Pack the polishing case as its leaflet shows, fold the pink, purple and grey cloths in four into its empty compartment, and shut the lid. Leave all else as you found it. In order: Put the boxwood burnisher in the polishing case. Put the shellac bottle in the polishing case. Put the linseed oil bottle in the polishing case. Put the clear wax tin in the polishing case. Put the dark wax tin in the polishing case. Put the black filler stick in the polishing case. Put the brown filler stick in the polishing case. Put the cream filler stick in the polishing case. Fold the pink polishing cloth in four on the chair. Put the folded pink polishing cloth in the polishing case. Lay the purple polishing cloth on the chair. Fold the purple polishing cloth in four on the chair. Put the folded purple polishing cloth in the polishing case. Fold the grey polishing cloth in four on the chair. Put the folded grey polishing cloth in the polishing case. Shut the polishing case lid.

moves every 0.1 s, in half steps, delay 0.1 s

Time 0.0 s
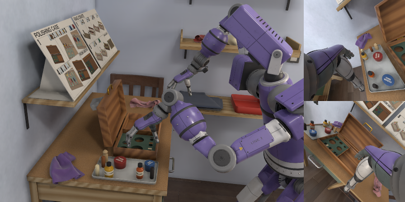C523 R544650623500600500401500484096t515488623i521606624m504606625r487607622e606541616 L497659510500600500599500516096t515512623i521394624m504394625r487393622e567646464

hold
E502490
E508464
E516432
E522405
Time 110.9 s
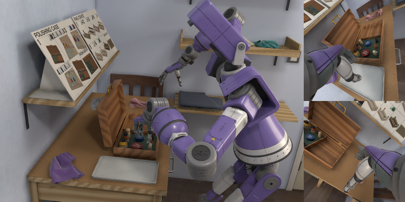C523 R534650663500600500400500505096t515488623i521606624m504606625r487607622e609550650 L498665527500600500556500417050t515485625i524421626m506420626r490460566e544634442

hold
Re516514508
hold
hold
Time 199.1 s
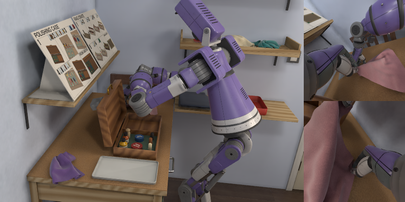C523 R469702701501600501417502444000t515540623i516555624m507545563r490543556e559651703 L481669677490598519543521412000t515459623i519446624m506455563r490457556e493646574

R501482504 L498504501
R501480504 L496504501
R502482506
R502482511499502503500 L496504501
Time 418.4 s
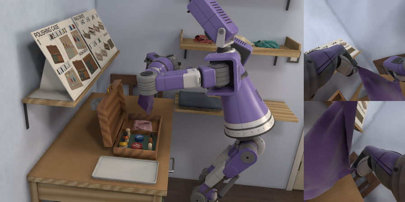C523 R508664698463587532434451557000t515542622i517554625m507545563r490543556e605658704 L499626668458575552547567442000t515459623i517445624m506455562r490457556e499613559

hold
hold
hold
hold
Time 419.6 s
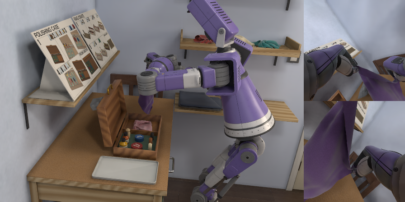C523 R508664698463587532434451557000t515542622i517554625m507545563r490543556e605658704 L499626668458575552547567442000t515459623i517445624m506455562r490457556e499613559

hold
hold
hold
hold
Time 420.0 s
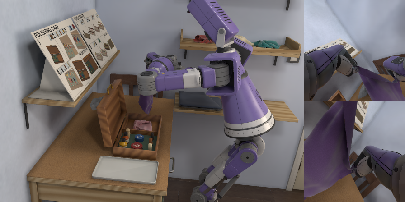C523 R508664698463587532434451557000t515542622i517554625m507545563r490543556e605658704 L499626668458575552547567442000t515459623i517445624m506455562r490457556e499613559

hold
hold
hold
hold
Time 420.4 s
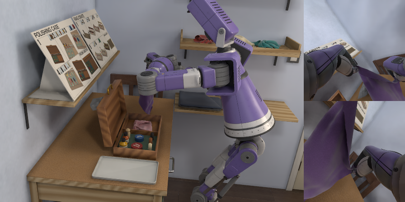C523 R508664698463587532434451557000t515542622i517554625m507545563r490543556e605658704 L499626668458575552547567442000t515459623i517445624m506455562r490457556e499613559

hold
hold
hold
hold
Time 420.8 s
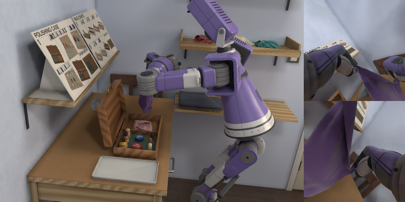C523 R508664698463587532434451557000t515542622i517554625m507545563r490543556e605658704 L499626668458575552547567442000t515459623i517445624m506455562r490457556e499613559

hold
Re503510489
Re507530465
Re508544445
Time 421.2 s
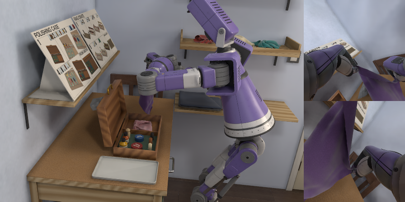C523 R508664698463587532434451557000t515542622i517554625m507545563r490543556e606661700 L499626668458575552547567442000t515459623i517445624m506455562r490457556e499613559

Re507546436
Re503544430
Re501540426
Re500528443
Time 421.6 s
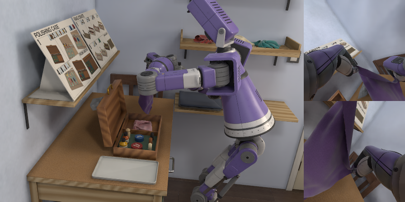C523 R508664698463588532434452557000t515542622i517554625m507545563r490543556e606671685 L499626668458575552547567442000t515459623i517445624m506455562r490457556e499613559

hold
hold
hold
hold
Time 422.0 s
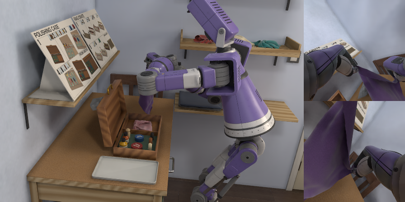C523 R508664698463587532434451557000t515542622i517554625m507545563r490543556e606672682 L499626668458575552547567442000t515459623i517445624m506455562r490457556e499613559

hold
hold
hold
hold
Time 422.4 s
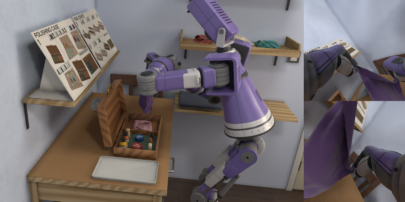C523 R508664698463587532434451557000t515542622i517554625m507545563r490543556e606672682 L499626668458575552547567442000t515459623i517445624m506455562r490457556e499613559

hold
R502496503501498502500 L501502502
R504492507502496503500 L503506501
R507488515504492507500 L507512500499498498500
R507484519504490510500 L510516501
R509482522505488511500 L511520503497498499500
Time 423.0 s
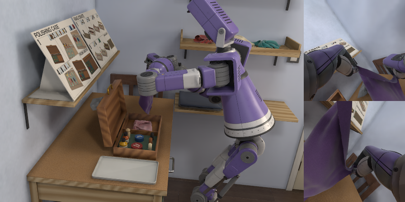C523 R509662701459585533434448553000t515542622i517554625m507545563r490543556e611671686 L500627668458575551548566442000t515459623i517445624m506455562r490457556e500615560

R510480524507488512500 L512522500496496498500
R510480524506488510500 L512520500
R510480524505488511500 L512520500498498497500e500504512
R510480524506488513500 L510520501496496498500
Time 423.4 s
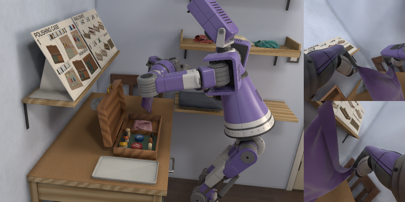C523 R511657706449580532434440545000t515542622i517554625m507545563r490543556e619668692 L503632668458577549550564442000t515459623i517445624m506455562r490457556e500617563

R510480524506488513500 L511520503
R510480524506488513500 L513520501499498498500
R509482522506488510500 L512520500498498497500
R508480524506488510500 L512520500496496498500
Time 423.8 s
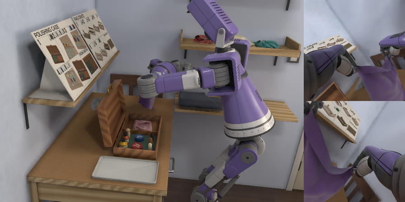C523 R513653711439573530436432536000t515542622i517554625m507545563r490543556e628663697 L505637668458578547552562442000t515459623i517445624m506455562r490457556e501620565

R509480525506488513500 L512522500496496498500
R510480527506488513500 L511522503
R511480526507488512500 L511520503498498497500
R510480524506488510500 L510518501
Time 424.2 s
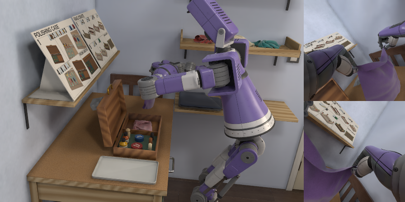C523 R515648716431566528439425526000t515542622i517554625m507545563r490543556e635657702 L508641668459580544554560442000t515459623i517445624m506455562r490457556e501623567

R508484524505488511500 L509518499497498499500e504504510
R505488516504492510500 L509514499497498499500
R504492510503496505500 L506510501499498498500
R503496505
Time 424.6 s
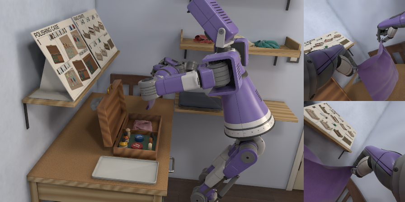C523 R516645720424560525443420519000t515542622i517554625m507545563r490543556e639654704 L510645668459581542556559442000t515459623i517445624m506455562r490457556e502624569

hold
hold
hold
hold
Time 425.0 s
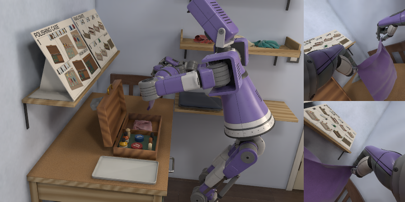C523 R516644721424560525443420518000t515542622i517554625m507545563r490543556e640653704 L510645668459581542556559442000t515459623i517445624m506455562r490457556e502624569

hold
hold
hold
hold
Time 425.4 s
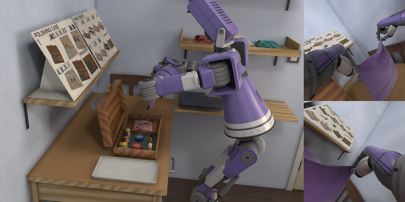C523 R516644721424560525443420518000t515542622i517554625m507545563r490543556e640653704 L510645668459581542556559442000t515459623i517445624m506455562r490457556e502624569

hold
hold
hold
hold
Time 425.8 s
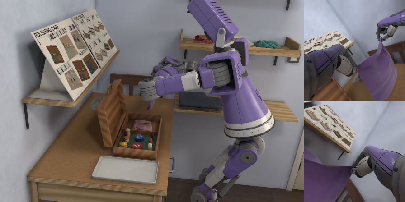C523 R516644721424560525443420519000t515542622i517554625m507545563r490543556e640653704 L510645668459581542556559442000t515459623i517445624m506455562r490457556e502624569

hold
hold
hold
hold
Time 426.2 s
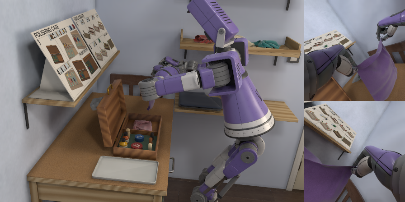C523 R516644721424560525443420519000t515542622i517554625m507545563r490543556e640653704 L510645668459581542556559442000t515459623i517445624m506455562r490457556e502624569

hold
hold
hold
hold
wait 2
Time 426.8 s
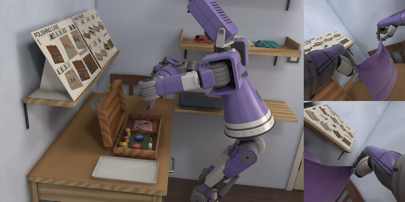C523 R516644721424560525443420519000t515542622i517554625m507545563r490543556e640653704 L510645668459581542556559442000t516459623i517445624m506455562r490457556e502624569

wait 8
R500504500 L502502499
R503508501 L503508498500498500500
R507512503499502498500 L508514497499498498500
R509516506499504498500 L511518498499496498500
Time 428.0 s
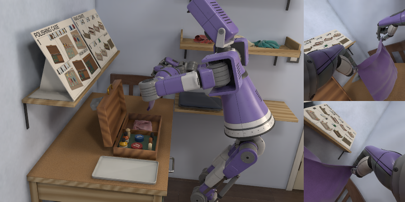C523 R517646721424561525443420519000t515542622i517554625m507545563r490543556e640654703 L510647668459581541557558442000t516459623i517445624m506455562r490457556e503626569

R508520505501504497500 L509520499499496498500
R502522503500504496500 L504522500497496499500
R495520503499504494500 L496520500497498499500
R489516502496502490500 L488518500498500497500
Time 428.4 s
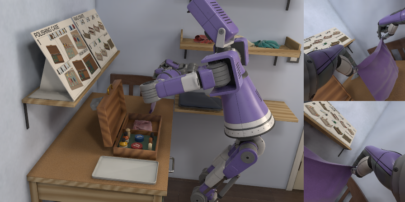C523 R518650722427563527441422521000t515542622i517554625m507545563r490543556e640656701 L511651667459582539559557443000t516459623i517445624m506455562r490457556e504629571

R487514501496502490500 L486518500e497496492
R485516502496502490500 L484518501499500498500e499496494
R482516502496500490500 L482516502499500498500
R480514503496500490500 L482516502498500497500
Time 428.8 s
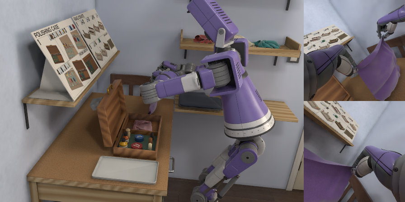C523 R514654723432569526436427524000t515542622i517554625m507545563r490543556e636654704 L508655668460583538560555442000t516459623i517445624m506455562r490457556e504628569

R473520503495502489500 L475520501495500496500
R466524502496502486500 L467524504495500496500
R463524502496500486500 L464526503494500494500
R464524503495500489500 L464526503496500493500
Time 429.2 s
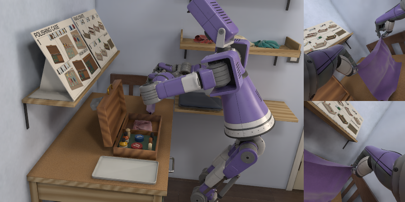C523 R508659723439576524429435527000t515542622i517554625m507545563r490543556e628654708 L501660668463586535562551440000t516459623i517445624m506455562r490457556e503629567

R464526503495502489500 L464524503496500493500e497492492
R464526503495502489500 L464526503494500494500e498492497
R464524503494500487500 L463526502495500496500e498496497
R463526502494500487500 L463526502495500496500e499498498
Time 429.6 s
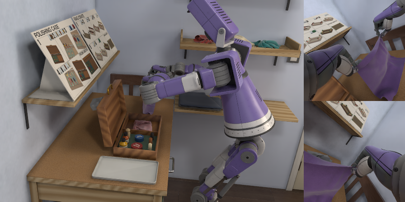C523 R500665724446582521424442530000t515542622i517554625m507545563r490543556e619654709 L494666669467589531564546438000t516459623i517445624m506455562r490457556e503628566

R464524503497500488500 L464524503494500494500e500498500
R464524503496500490500 L464524503497500495500e499498503
R466526502496500490500 L466526502497500495500
R466526502496500490500 L466526502495500496500
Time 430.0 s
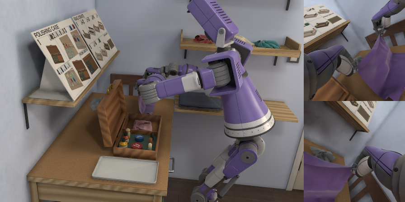C523 R492671725454587519420450532000t515542622i517554625m507545563r490543556e609654709 L486672670471591528566541437000t516459623i517445624m506455562r490457556e503627566

R467522504497500492500 L467524504495500496500
R467524504496500490500 L467526504497500495500
R469524503496500490500 L469524503497500495500
R471524502497500492500 L471522502497500495500
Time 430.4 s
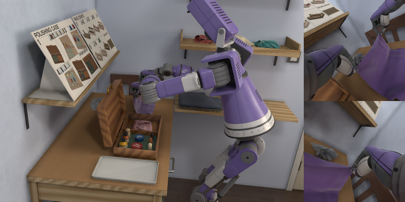C523 R485676726460590516416456533000t515542622i517554625m507545563r490543556e600653708 L479678671474593525567536435000t516459623i517445624m506455562r490457556e503628568

R478518502497500495500 L478516502496500498500
R487510501498500497500 L487510501
hold
L500502500
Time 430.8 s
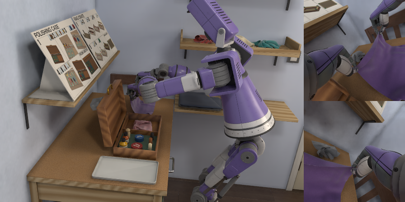C523 R482679726462591515415459534000t515542622i517554625m507545563r490543556e596653707 L476680671475594523568534435000t516459623i517445624m506455562r490457556e503628569

R500500500
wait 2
R503502501 L503502501
R504504500 L504504500499498498500
R509508499501498502500 L511508498
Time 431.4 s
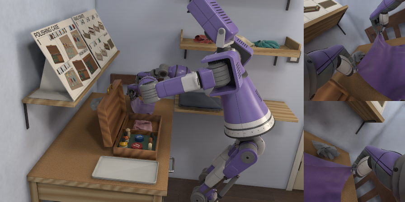C523 R483679726462591515415459534000t515542622i517554625m507545563r490543556e596653707 L476681671475594523568534435000t516459623i517445624m506455562r490457556e503628569

R512510497501496502500 L516510499500496500500
R514512496501496502500 L518512498500494500500e503508505
R518512496499496503500 L521512499500494500500e503506505
R526512496500498504500 L526512496499494498500
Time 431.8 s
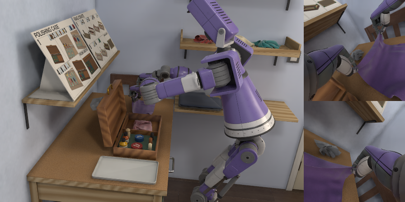C523 R486682725460591515415458531000t515542622i517554625m507545563r490543556e601654707 L480683670474594522570534437000t515459623i517446624m506455562r490457556e504630570

R535512495e540504503 L533512496498492497500
R538512493502500503500e543504504 L535510495498492497500
R536512494502500503500 L535512495496492498500
R535516495499500503500 L530516495495490496500
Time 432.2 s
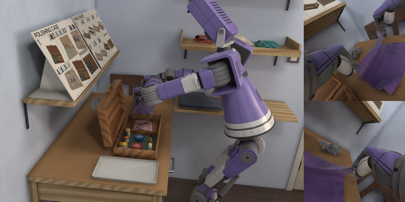C523 R493684723458589516416455530000t515542622i517554625m507545563r490543556e610655708 L487686669475595519575531441000t515459623i517445624m506455562r490457556e506633571

R533516496499500503500 L528516496497490495500
R533518496 L528518496497492495500
R532520494 L528518496497492495500
R532518494501500502500 L528518496497492495500
